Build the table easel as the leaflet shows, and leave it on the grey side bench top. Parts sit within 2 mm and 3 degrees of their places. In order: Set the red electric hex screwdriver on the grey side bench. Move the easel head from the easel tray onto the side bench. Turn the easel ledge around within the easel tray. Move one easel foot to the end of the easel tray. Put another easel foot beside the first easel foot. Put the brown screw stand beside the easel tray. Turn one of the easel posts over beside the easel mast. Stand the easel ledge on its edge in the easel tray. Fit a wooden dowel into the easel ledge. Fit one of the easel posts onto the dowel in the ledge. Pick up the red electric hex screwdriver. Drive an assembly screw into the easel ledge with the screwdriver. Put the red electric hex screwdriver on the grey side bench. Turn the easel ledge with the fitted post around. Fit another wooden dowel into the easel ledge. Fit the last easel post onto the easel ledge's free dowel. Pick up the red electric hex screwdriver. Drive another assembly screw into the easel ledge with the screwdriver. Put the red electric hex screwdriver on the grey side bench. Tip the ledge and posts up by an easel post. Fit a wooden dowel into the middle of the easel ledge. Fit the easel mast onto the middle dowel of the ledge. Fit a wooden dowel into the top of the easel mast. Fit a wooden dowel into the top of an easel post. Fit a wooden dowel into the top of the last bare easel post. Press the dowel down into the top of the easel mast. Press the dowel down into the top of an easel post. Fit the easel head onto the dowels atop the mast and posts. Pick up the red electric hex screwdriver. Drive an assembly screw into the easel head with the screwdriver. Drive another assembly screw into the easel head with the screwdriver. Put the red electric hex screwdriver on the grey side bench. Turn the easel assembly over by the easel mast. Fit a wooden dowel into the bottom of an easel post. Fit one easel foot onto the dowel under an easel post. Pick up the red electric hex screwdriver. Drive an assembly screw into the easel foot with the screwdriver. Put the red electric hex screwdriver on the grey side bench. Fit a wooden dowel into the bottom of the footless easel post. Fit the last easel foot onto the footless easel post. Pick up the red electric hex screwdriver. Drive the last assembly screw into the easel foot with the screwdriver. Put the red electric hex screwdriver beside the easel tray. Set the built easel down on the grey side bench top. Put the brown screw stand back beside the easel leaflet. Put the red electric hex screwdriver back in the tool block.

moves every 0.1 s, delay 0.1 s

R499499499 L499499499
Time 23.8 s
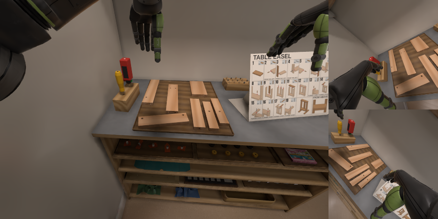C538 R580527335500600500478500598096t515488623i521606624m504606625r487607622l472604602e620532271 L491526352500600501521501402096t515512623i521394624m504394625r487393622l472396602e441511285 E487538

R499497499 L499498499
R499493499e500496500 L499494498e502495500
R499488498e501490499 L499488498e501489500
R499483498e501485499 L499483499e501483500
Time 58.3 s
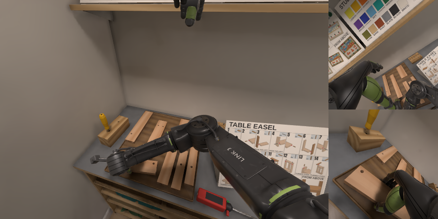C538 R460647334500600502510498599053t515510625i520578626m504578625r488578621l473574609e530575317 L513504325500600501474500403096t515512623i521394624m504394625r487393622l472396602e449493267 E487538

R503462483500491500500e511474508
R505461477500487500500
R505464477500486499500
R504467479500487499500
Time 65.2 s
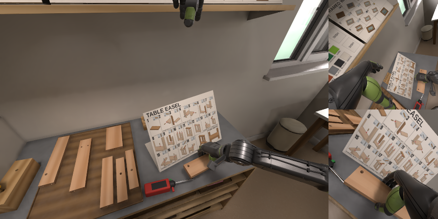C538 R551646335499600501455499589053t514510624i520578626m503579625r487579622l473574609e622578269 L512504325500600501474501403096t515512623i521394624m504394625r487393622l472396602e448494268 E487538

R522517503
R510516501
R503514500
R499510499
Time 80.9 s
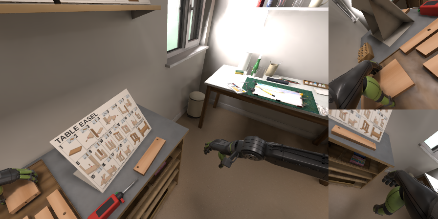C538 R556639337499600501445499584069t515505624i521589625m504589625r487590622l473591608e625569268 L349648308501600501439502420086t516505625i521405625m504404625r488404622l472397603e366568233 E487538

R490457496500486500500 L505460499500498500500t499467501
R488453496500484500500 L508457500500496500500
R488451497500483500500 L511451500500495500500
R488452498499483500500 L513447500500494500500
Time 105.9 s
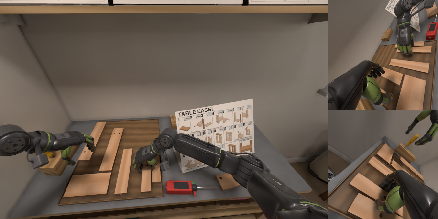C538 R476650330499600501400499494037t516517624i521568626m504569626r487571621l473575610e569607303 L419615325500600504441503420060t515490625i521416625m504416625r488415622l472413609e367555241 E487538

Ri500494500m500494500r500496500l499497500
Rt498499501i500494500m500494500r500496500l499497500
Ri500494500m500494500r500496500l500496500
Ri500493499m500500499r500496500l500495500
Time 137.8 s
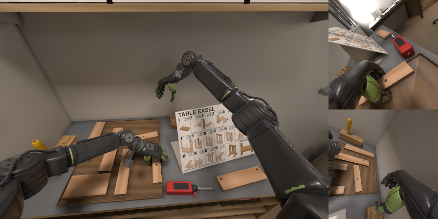C538 R500590387499600501411499545052t515514624i521580626m504581625r487580622l472583609e564566320 L488653338508600501401508491047t515484624i521422625m504422625r488421622l472419609e412582287 E487538

hold
L499501499t500495500i500505500m500505500r500505500l500504500
hold
Lm500499500r500505500l500504500
Lt500496500i500504500m500499500r500506500l500504500
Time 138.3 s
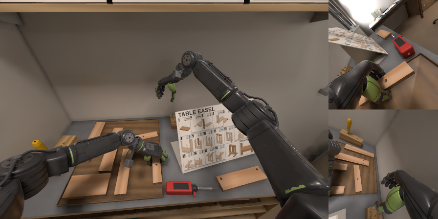C538 R500590387499600500411499545052t515514624i521580626m504581625r487580622l472583609e564566320 L489653338508600501401508491041t515480624i521426625m504423625r488426622l472423609e412582287 E487538

Lt500496500i500504500l500504500
Lt500501500i500505500r500500499l500505500
Lr500499499l500505500
Li500505500l500505500
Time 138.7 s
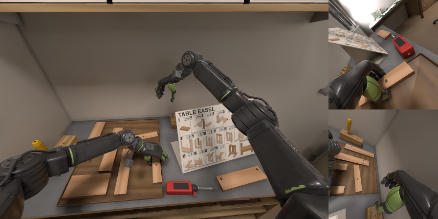C538 R500590387499600501411499545052t515514624i521580626m504581625r487580622l472583609e564566320 L489653338508600501401508491042t515481625i521427625m504422626r488427621l472429609e412582287 E487538

Lt500492499i500504500m500502500l500499500
Lt501476494i500512497m500507498r500502500
Lt503463487i500520494m500510497r500504499
Lt504461484i499524492m500510497r500507499
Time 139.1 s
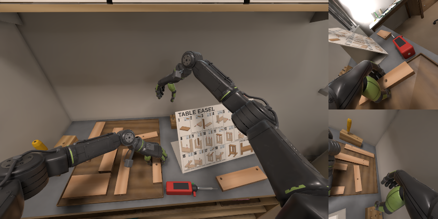C538 R500590387499600501411499545052t515514624i521580626m504581625r487580622l472583609e564566320 L489653338508600501401509491035t515476624i521427625m504425625r488426622l472429609e412582287 E487538

Lt505461484i499526492m500511497l500501500
hold
Lr501508498
hold
hold
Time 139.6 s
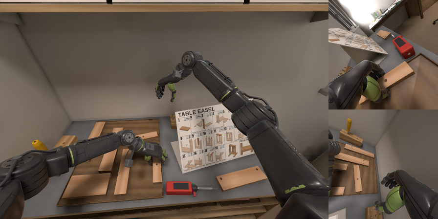C538 R500590387499600500411499545052t515514624i521580626m504581625r487580622l472583609e564566320 L489653338509600501401509492034t514476624i521428625m504425625r488426622l472429609e412583287 E487538

L497491498
L497481499500499501500
L496475504500494500500
L496476506500490500500
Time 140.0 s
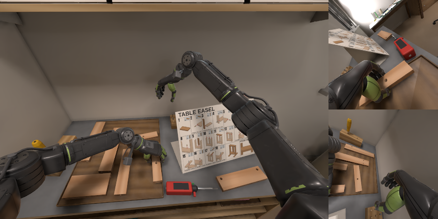C538 R500590387499600500411499545052t515514624i521580626m504581625r487580622l472583609e564566320 L488647338508600501401508488034t516476624i520427625m504427624r488428621l472430609e410578287 E487538

L493484510500486500500e493483501
L492493513500483500500e496487501
L491497514500482500500e497488501
L491498514501482500500e498486502
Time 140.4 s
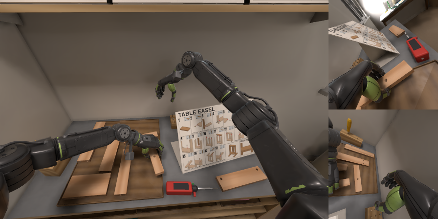C538 R500590387499600501411499545052t515514624i521580626m504581625r487580622l472583609e564566320 L485644344507600502407508465034t517476624i520427625m504427624r488428621l472430609e407572288 E487538

L491498514501482500500e501484504
L492498513500482500500
R500498498500499500500 L492497513500482500500
L492497513501482501500
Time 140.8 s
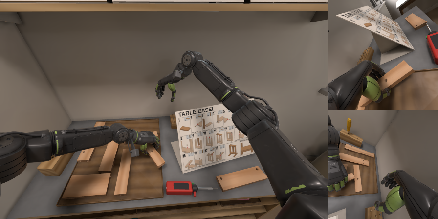C538 R500590387499600500411499545052t515514624i521580626m504581625r487580622l472583609e564566320 L481643351506600505420508441034t517476624i520427625m504427624r488428621l472430609e408563290 E487538

L492498513501482500500e510485506
L492498513500482500500e503499501
L491498513500482500500e502507501
L491498513500481500500e501510500
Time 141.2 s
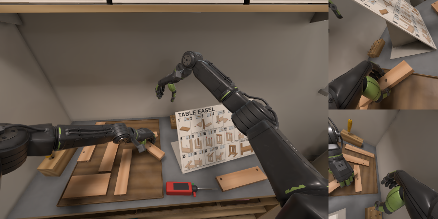C538 R500590387499600500410499544052t515514624i521580626m504581625r487580622l472583609e564566320 L477643357504600506438508422034t517476624i520427625m504427624r488428621l472430609e410561291 E487538

L492497514500481500500t502461484m501508498r500506499e504509501
L491499513500482500500
L491497514501482500500
L491499513501482500500
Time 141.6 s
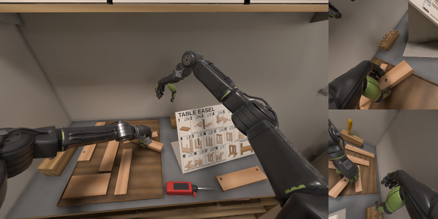C538 R500590387499600500410499544052t515514624i521580626m504581625r487580622l472583609e564566320 L473643364503600507463508408034t516476624i520428625m504427625r488428621l472430609e411565291 E487538

L492498514501482500500
L492498513500482500500
L492497513500482500500
L492498513500482500500e516503506
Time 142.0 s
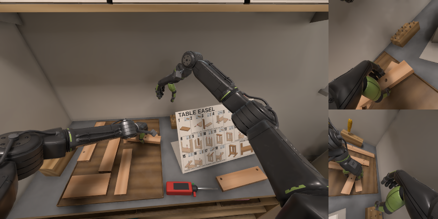C538 R500590387499600500410499544052t515514624i521580626m504581625r487580622l472583609e564566320 L470642371501600508489508401034t516476624i520427625m504427625r488428621l472430609e415568292 E487538

L492498513500482501500e520502507
L491498513501483501500t501461484r500507498e519503506
L493498511501485500500
L494499508500488500500
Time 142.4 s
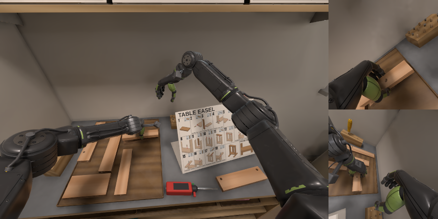C538 R500590387499600500410499544052t515514624i521580626m504581625r487580622l472583609e564566320 L466642377498600508515508401034t516476624i520428625m504427625r487428621l472430609e422569294 E487538

L496497506500492500500
L497498503500495501500
hold
hold
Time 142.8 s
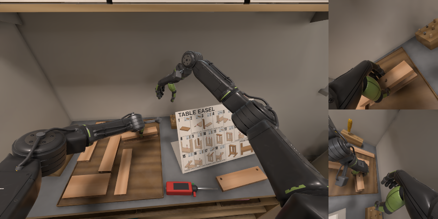C538 R500590387499600500410499544052t515514624i521580626m504581625r487580622l472583609e564566320 L465642379497600508523508403034t516476624i520428625m504427625r487428621l472430609e426570295 E487538

hold
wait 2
L500504499500501499500
L501510500500502499500
L501512499
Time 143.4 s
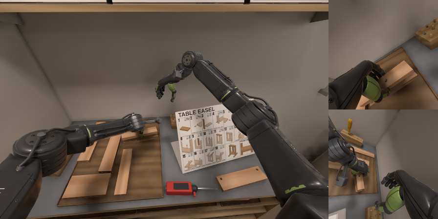C538 R500590387499600500410499544052t515514624i521580626m504581625r487580622l472583609e564566320 L465644379498600508522508403034t516476624i520428625m504427625r487428621l472430609e426571295 E487538

L500510498
L499507498
L500504499
L500501499
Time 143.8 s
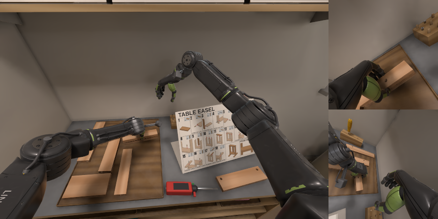C538 R500590387499600500410499544052t515514624i521580626m504581625r487580622l472583609e564566320 L466648379498600508522508403034t516476624i520428625m504427625r487428621l472430609e428574295 E487538

hold
Lt500462484
hold
Lt500470490i500520495m500506499r501505499
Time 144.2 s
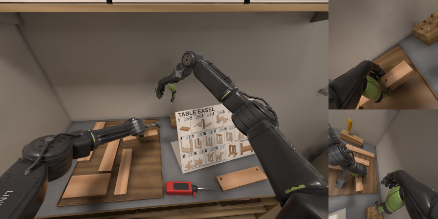C538 R500590387499600500410499544052t515514624i521580626m504581625r487580622l472583609e564566320 L466649379498600508522508403034t515476624i520428625m504427625r487428621l472430609e428574295 E487538

Lt500489498i500507499m500502500r500502500
Lt501501500i500499500m500499500r500499500l500499500
L499499498t501503500i500497500m500497500r500497500l500496500
Lt500504500i500495500m500495500r500495500l500494500
Lt500510500i500491500m500491500r500492500l500490500
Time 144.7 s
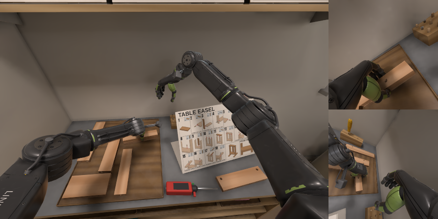C538 R500590387499600500410499544052t515514624i521580626m504581625r487580622l472583609e564566320 L466649379498600508522508403041t516480624i521424626m504424625r487424621l472426609e428574295 E487538

Lt499508500i500496500m500496500r500496500
Lt500504500m500499500
Lm500502500
Lt500499500
hold
